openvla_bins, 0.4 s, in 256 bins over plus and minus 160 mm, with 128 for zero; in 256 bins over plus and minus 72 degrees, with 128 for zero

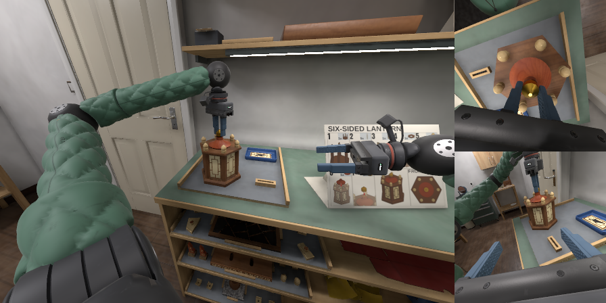R 268 17 430, -86 5 50, 45 -38 81, 110. L -31 -80 623, 1 90 43, -71 -30 64, 29. Base. Camera 419, 0 -90 -43

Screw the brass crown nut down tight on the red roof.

128 128 128 128 128 128 254 128 128 128 129 149 138 45 128 128 128
